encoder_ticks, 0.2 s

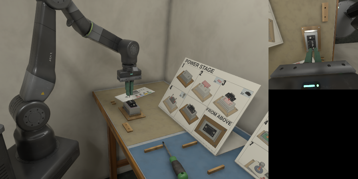R joints 30 27 91 -1 62 109, 410 -282 109, 0 -1 -100, -66 75 0, 8. Torso joints 364. Camera -439 -569 518, 88 27 -40, 30 -95 1
2393,2354,3089,2042,2748,3286,8,364

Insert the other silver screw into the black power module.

2380,2382,3080,2045,2726,3297,0,364
